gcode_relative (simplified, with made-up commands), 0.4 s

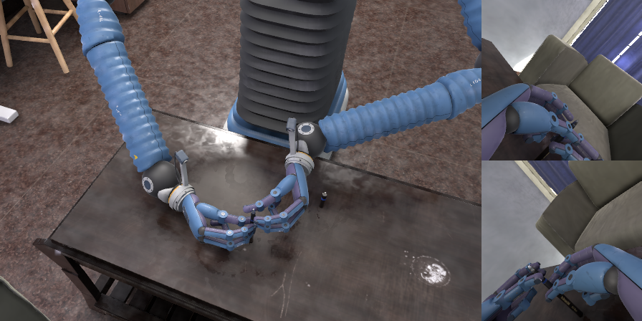R 794 121 78, -28 96 -5, 96 28 -2, 7, tips 15 30 144, 24 52 143, 6 52 142, -9 36 58. L 789 131 117, 80 -59 -8, -59 -81 3, 20, tips 15 -24 145, 24 -60 143, 7 -59 142, -9 -32 70. Camera 1203 262 807, -59 -23 -77, -37 93 0

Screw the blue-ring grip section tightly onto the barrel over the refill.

T1 G91 G1 X0.0 Y-0.1 Z0.0 A0.0 B0.0 C0.0 S0.0
T2 G91 G1 X-0.4 Y-1.1 Z0.1 A0.2 B0.1 C23.1 S20.8
